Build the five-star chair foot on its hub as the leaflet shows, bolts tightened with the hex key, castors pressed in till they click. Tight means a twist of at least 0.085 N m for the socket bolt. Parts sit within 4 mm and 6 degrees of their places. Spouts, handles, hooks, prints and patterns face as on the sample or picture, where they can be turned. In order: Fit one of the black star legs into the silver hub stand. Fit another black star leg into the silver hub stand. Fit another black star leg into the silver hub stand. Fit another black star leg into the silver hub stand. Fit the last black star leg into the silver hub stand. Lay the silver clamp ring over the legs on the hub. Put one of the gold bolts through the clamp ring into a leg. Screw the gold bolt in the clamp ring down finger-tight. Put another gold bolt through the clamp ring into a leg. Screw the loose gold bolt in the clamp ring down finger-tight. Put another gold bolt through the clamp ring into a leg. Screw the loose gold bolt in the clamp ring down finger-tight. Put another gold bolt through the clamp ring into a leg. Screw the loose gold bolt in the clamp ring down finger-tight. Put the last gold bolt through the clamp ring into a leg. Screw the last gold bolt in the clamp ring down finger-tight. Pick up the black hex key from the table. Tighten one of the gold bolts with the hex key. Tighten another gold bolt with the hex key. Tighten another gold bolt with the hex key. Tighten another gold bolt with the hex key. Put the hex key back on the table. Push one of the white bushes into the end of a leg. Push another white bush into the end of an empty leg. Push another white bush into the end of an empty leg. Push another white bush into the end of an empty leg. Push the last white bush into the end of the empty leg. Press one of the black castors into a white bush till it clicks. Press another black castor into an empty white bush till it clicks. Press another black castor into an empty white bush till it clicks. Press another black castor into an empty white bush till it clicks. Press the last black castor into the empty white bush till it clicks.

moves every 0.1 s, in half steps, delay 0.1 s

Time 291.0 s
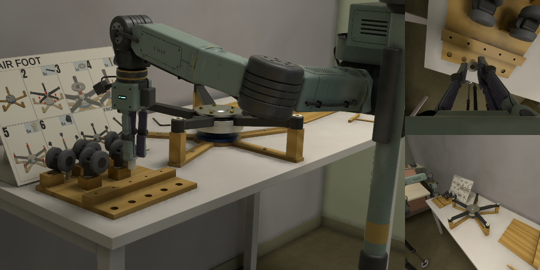C516 R468601583500600500536500593021e532555518

R490444607e448436572
R490456612
R489474618
R490490614
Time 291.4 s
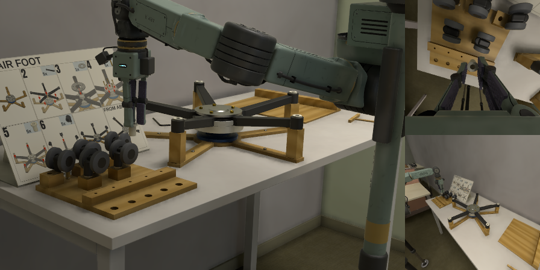C516 R466590605500600500536500593021e521544532

R491504603
R492512584
R494512558
R498508534
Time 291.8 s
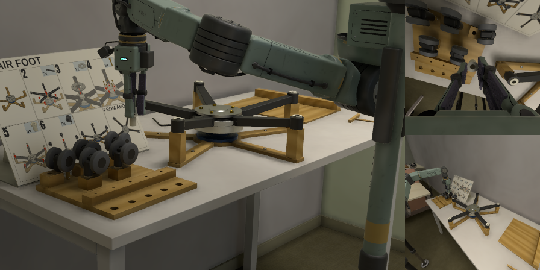C516 R465591626500600500536500593021e511542550

R498504515
R499502504
hold
hold
B501499500
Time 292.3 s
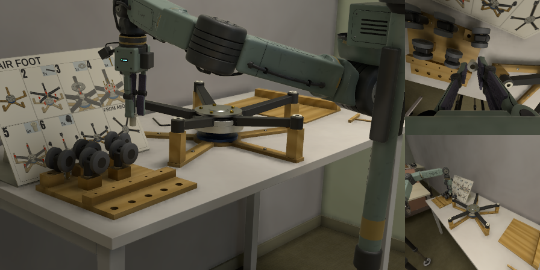C516 R464592628500600500536500593021e510543551

B508494500
B520486500
B533477500
B542470500
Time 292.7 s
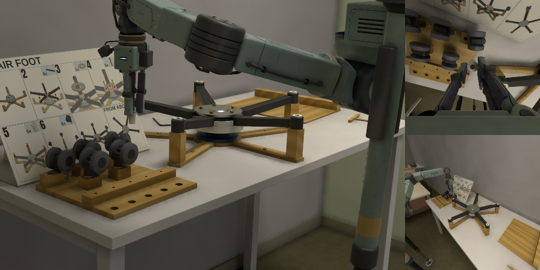C516 R463591633500600501536499593021e509543554

B545469500
B542471500
B533477500
B520485501
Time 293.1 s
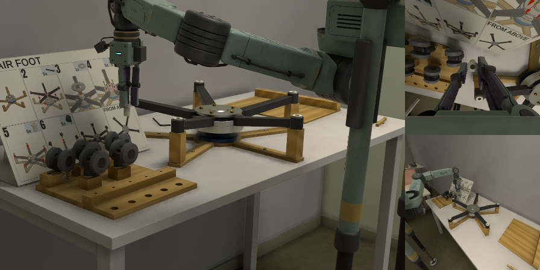C516 R458592655500600500536500593021e504543575

hold
hold
hold
hold
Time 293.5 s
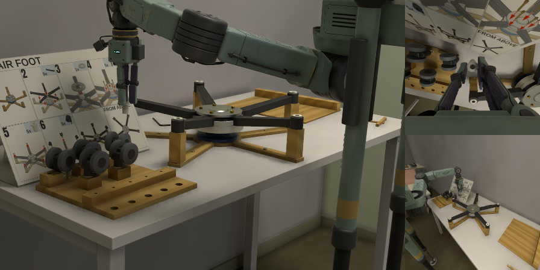C516 R457592658500600500536500593021e502543581

hold
hold
hold
R505496511
R512490528500502500500
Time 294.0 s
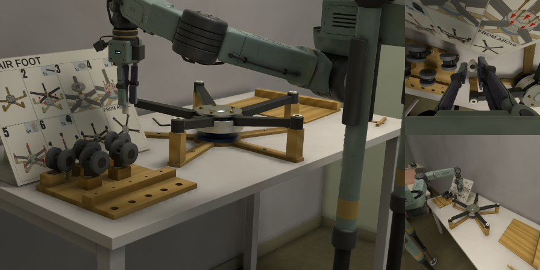C516 R457592658500600500536500593021e502543581

R524482553500506500500
R529476577500508500500
R532472605500510500500
R527472619500512500500
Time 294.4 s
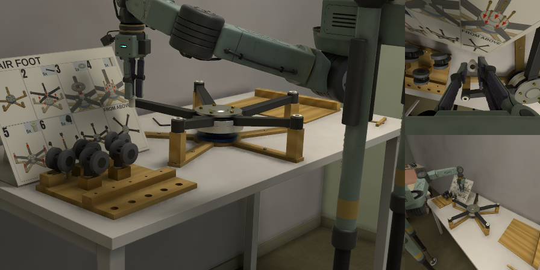C516 R461588668500600500539500592021e500540588

R520478628500512500500
R507482634502514501500
R485494630502514501500
R461506614501512502500
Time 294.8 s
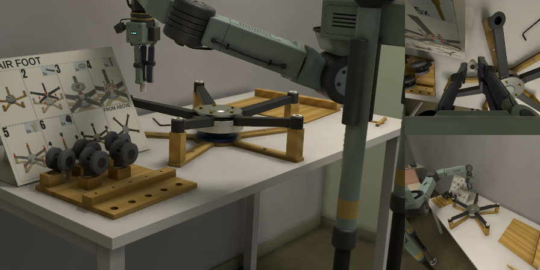C516 R465583694501600500547500588021e496538611

R442518584501510502500
R433528554501508502500
R447532524502506501500
R471530509
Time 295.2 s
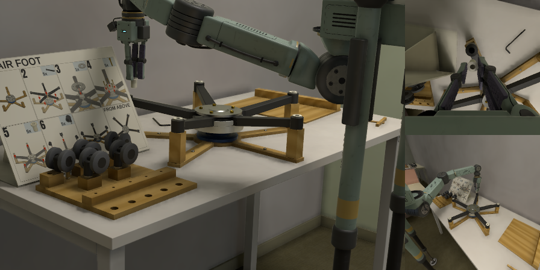C516 R455586712501600500554500584021e497541634

R490520501
hold
hold
hold
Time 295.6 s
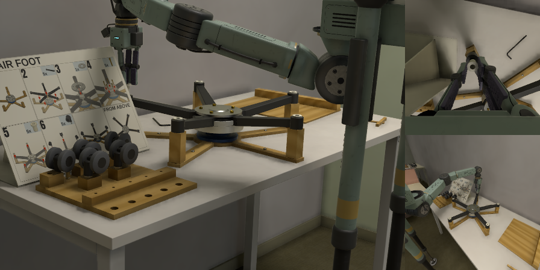C516 R452590714500600501555499583021e497544636

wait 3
R498502501498500501500
R498506501
R500508500
R500510500
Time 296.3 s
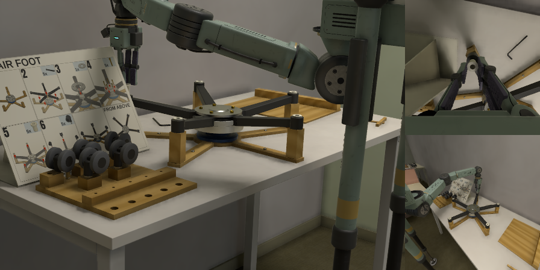C516 R452590714500600500555500584021e497544637

R500514500
R500518500
R500514500
hold
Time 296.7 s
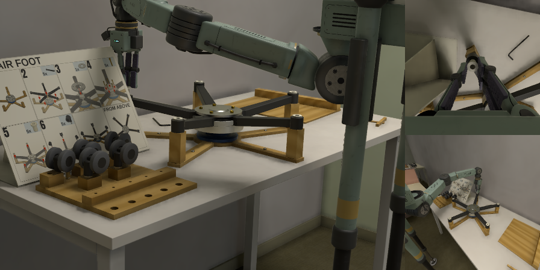C516 R452593714500600500555500583021e496545636

hold
R499514498
R499520498
R499526498
R498532501
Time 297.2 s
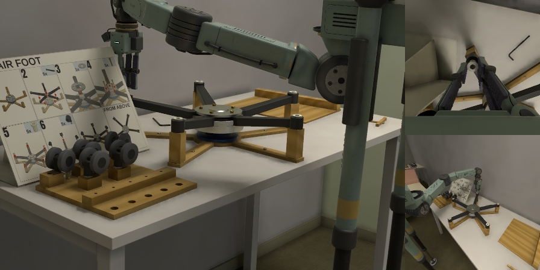C516 R452594714500600500555500583021e496545636

R498536501
R498540501
R498540499
R498538499
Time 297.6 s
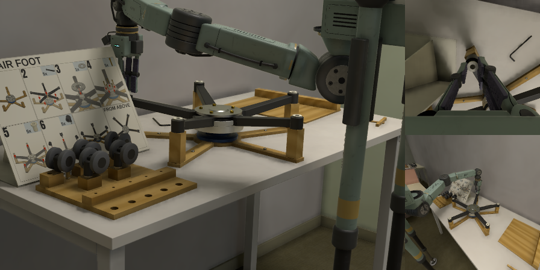C516 R452596714499600500555500584021e496546636

R498532499
hold
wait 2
R498512501
R500502500498500499510
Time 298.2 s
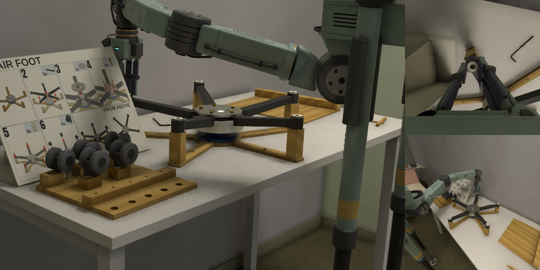C516 R452598714500600500555500584021e496547635

R500500500500500500508
R499498498500500500500
hold
hold
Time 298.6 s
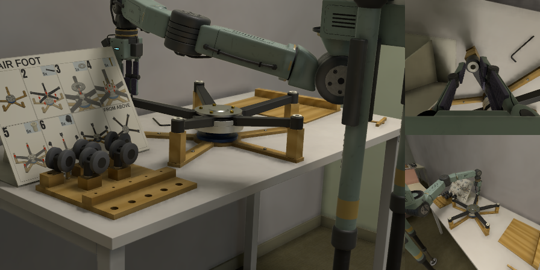C516 R452598713500600500555500584030e495547635

R501492502
R500482500500500500470
R500484500
hold
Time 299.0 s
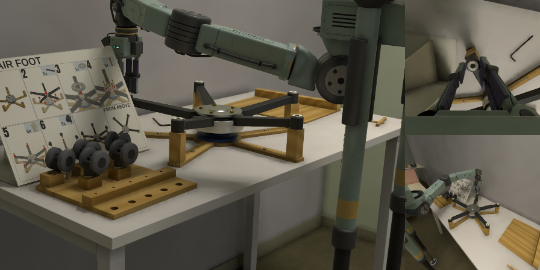C516 R452596714500600500555500584026e496546636

hold
hold
hold
hold
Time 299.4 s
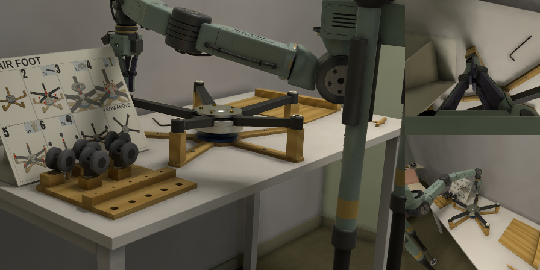C516 R452595714500600500555500584000e496546636

R500508500
R500518500
R500524500
R500524500
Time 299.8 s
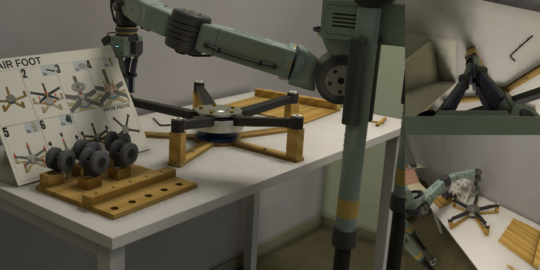C516 R452597714500600500555500584000e496547636

R500528500
R498534501
R498534501
hold
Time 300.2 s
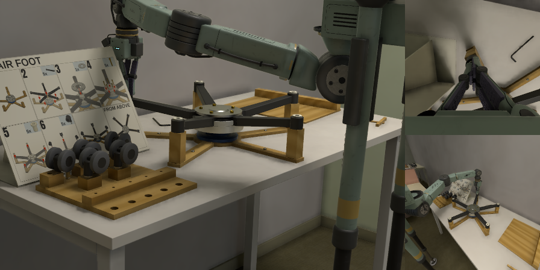C516 R452597713499600500555500584000e495547635

hold
R498514501
R501496502
R509486502
R523476499500500500540
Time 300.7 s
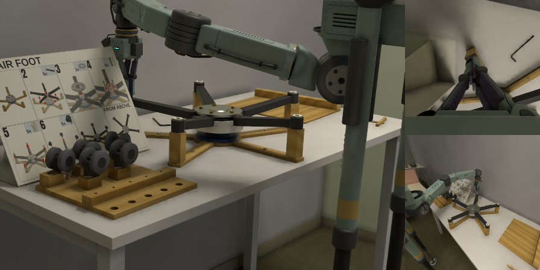C516 R452597714500600500555500584000e496547636

R543462489500498500540
R558456476500494500540
R561460440499480496540
R558472401497466490540
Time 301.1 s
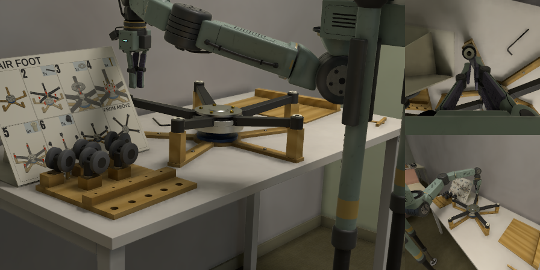C516 R459591712500600500553500585011e496543630

R547484379497458489537
R544488374497458489500
R537490372497458489500e520494377
R528492371496456487500
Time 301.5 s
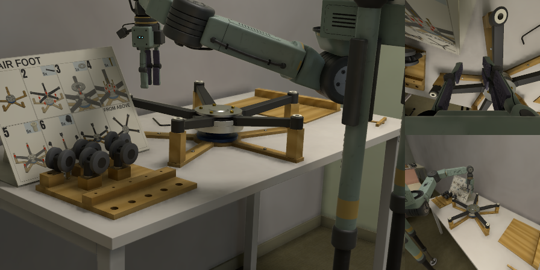C516 R470586689505600499530500595046e497538606

R515496370498456486500
R507498369498458488500
R495500366500456487500
R487502366500456487500
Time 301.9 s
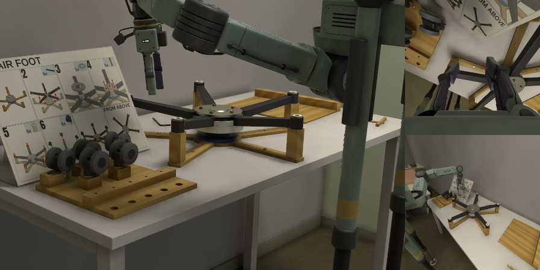C516 R474585663513599501500499600056e504538582

R477504369500458487500
R471506369501458489500
R462508374501456489500
R452512376503456491500
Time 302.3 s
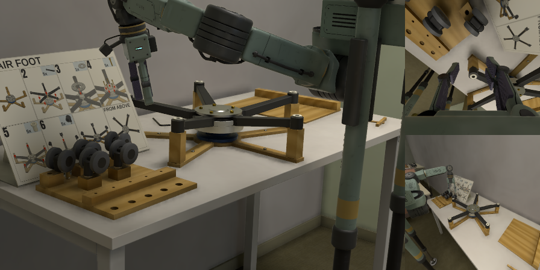C516 R470586637519598507470499595056e515540563

R442514382503458491500
R435516388504458493500
R429518394504458493500
R426520399504460493500
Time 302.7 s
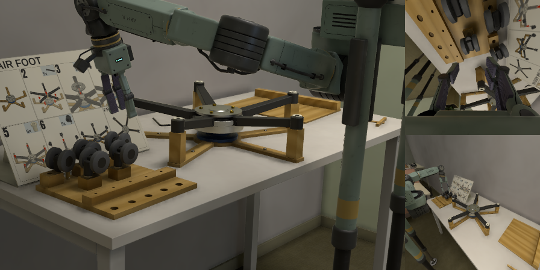C516 R457589610522596518439499580056e521544554

R435528415505466494500
R450536438503474497500
R471536467500486500500
R488532489
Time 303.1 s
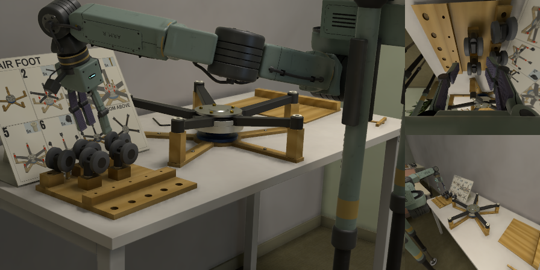C516 R446594594522594526424500565056e519548555

R496520501498500501500
hold
hold
R500500500
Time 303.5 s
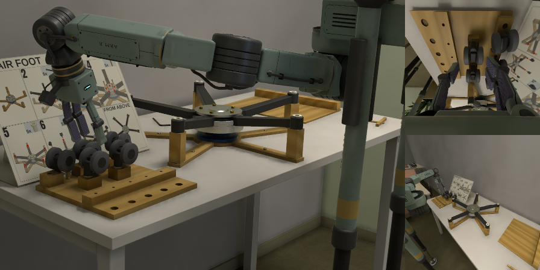C516 R445598593522594526423500564056e518550555

hold
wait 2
R501508502
R499518502
R499532502
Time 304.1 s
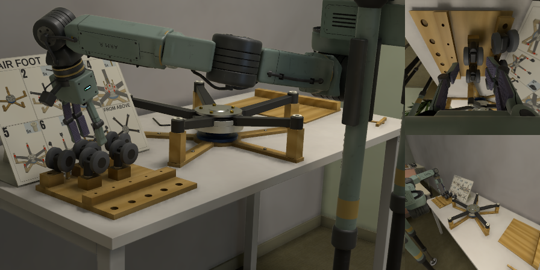C516 R445599593521594526423500564056e518550555

R499540502501500502500
R500544500
R500542500
R500536500
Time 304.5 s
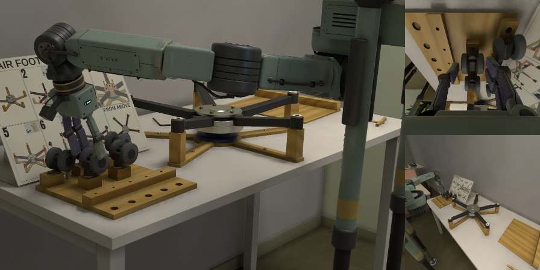C516 R444608593521594526423499564056e519555553

R500524500
R500512500
hold
R500502500
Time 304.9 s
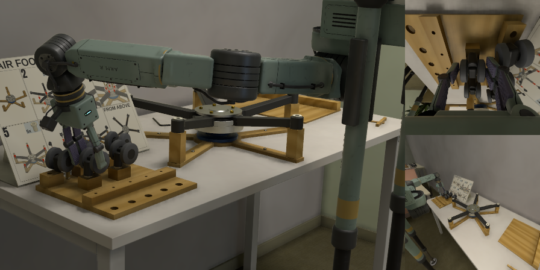C516 R444612593521594526423499564056e519557553

R500500500500500500460
R500500500500500500460
R500500500500500500460
R500500500500500500460
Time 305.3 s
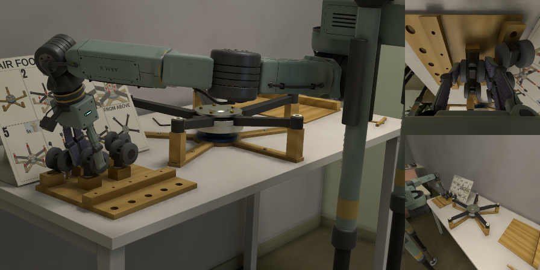C516 R444612593521594526423499564049e519557553

R500500500500500500490
R500500500500500500490
R500500500500500500490
hold
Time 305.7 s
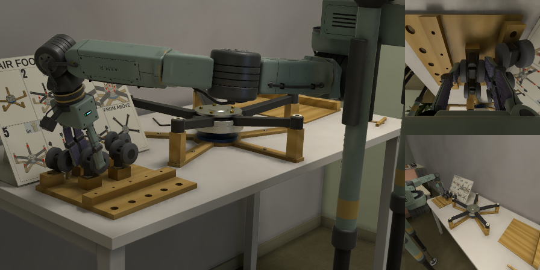C516 R444612593521594526423499564048e519557553

hold
hold
R500488500
R501472502
R504444505e499478504
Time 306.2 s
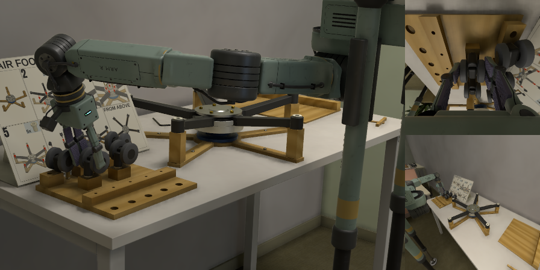C516 R444610593521594526423499564048e519555553

R512422513e503466503
R531414534500502500500e510458499
R550418554500504500500e517460493
R566424574499506498500e520464492
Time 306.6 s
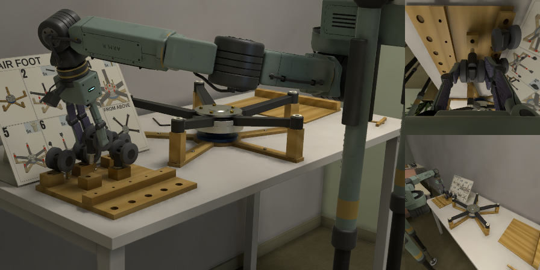C516 R447597596520594526423499564048e520550553

R572434579501506498500e519464494
R576438586501506498500
R576436588501506498500
R579438589501506498500
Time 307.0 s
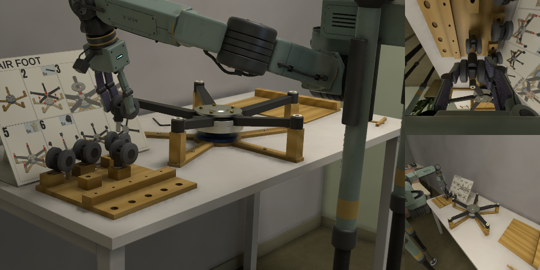C516 R461583612522595525426500567048e524542552

R579444589503506497500
R581450590504508499500
R582454592502508499500
R584458594501506498500e488480522
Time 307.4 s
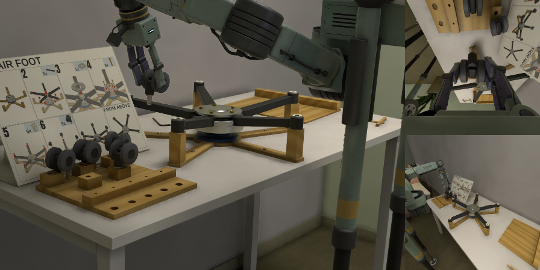C516 R477572630523594524429500570048e526534554

R583462596501506498500e473498527
R583470596503506497500e470496532
R585476596503508497500e462498541
R588480597e456502549
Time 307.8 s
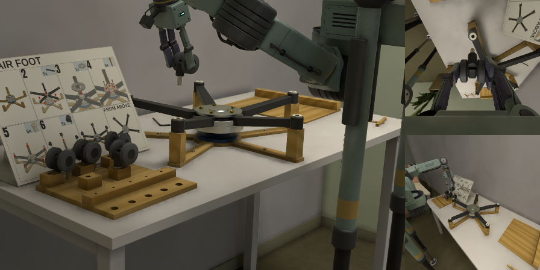C516 R494564649525594523432500573048e522531559

R586486598502506499500e448510557
R586488598502506499500e449506567
R586490598501508498500e446508579
R585494596501506498500e451504586
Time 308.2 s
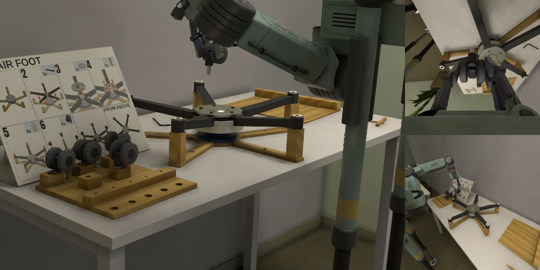C516 R512561669526594522436500576048e513531571

R585498596501506498500e458496590
R586504598502506499500e457502601
R586510599504506499500e465498607
R586518598504506499500e481486604
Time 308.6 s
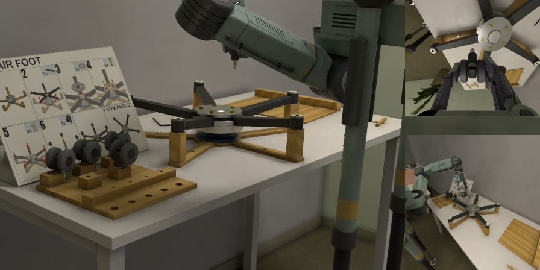C516 R532561691528594521440500580048e502530596

R585522596502506499500e483496611
R585528596502506499500e484510620
R581536595501506498500e493508617
R581542595501506498500e507498613
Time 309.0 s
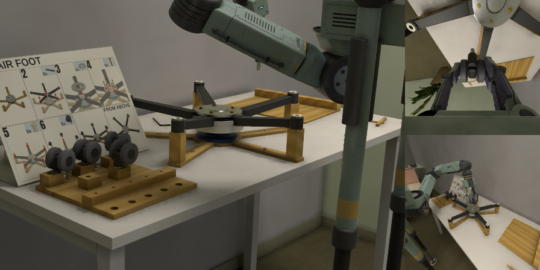C516 R547565708529594520443500582048e499530614

R580544593502506499500e514496611
R577544590504506501500e521500606
R576544588504506499500
R567542578502506499500
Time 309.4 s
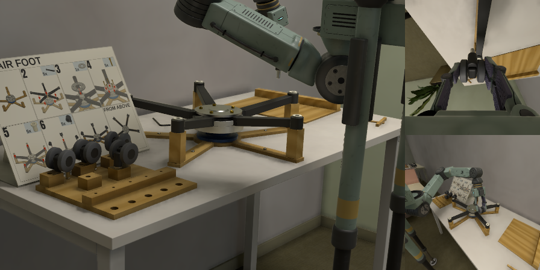C516 R566575729531593519448500585048e504530643

R552536562502504499500
R530532539
R510526518
R500516506
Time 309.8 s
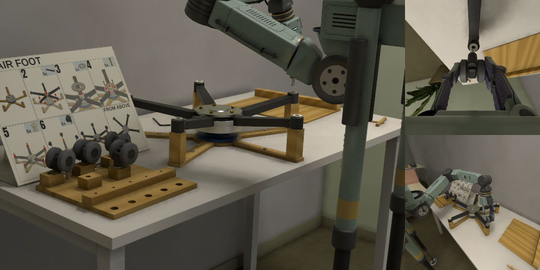C516 R576582740531593518450500586048e507531653

hold
hold
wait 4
R500502500
R500504500
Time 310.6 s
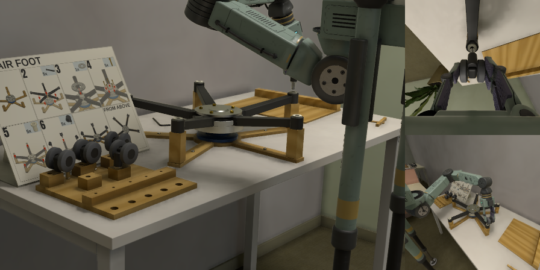C516 R576583740531593519450500586048e507531653

R502508499
R502510499
R500512500
R499512498
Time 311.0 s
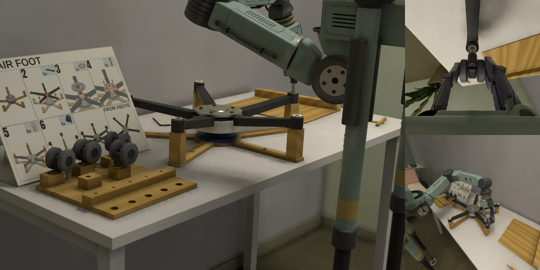C516 R576585740531593519450500586048e507532653

R499508498
hold
hold
R498506501
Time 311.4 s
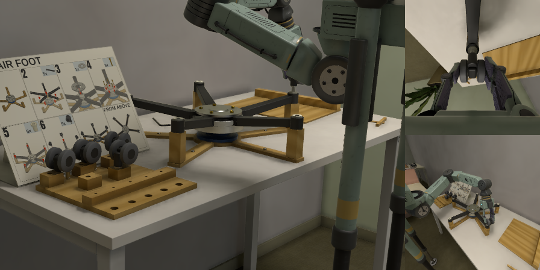C516 R576587740532593519450499586048e507532653

R498514501
R500520500
R500522500
R501522502
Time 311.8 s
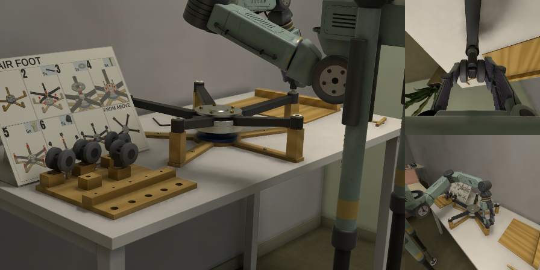C516 R576590740532593519450500586048e506533653

R501522502
R502530501
R502536501
hold
